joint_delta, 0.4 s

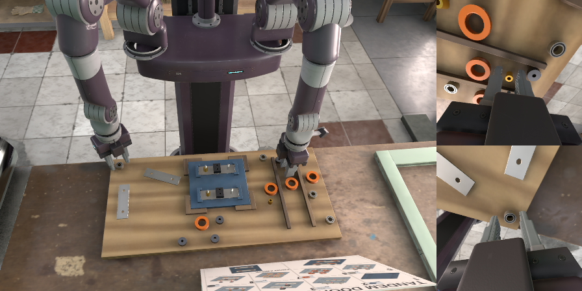R joints 22 30 38 113 -1 0 -51, 315 -290 50, 0 0 -100, 51 -86 0, 36. L joints 5 33 40 101 0 5 -87, 368 215 34, 0 0 -100, -99 -13 0, 26. Torso joints 775. Base. Camera 938 -75 899, -61 8 -79, 10 100 3

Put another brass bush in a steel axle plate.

R499499502498504501497500 L499499500501498501503474 B500500500
